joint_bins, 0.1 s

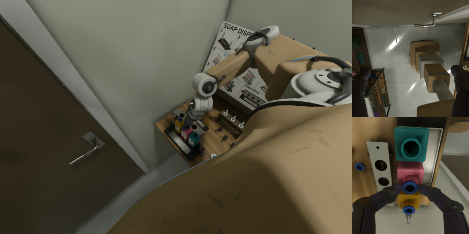R joints 77 55 -116 122 -55 -35 59, 298 -323 991, 20 0 -98, 0 100 0, 23, tips 0 -21 146, 0 19 146. L joints 152 10 -138 83 -72 63 -124, 394 228 1414, 0 0 -100, 0 -100 0, 126, tips 0 75 146, 0 -74 147. Torso joints 725. Base. Head -40 55. Camera 70 -48 1583, 44 -37 -82, -64 -77 0

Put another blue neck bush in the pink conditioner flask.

128 128 128 128 128 128 128 74 128 128 128 128 129 128 128 128 128 128 128 128 128 255 128 128 128 128 128 128 128 128 128 128 128 128
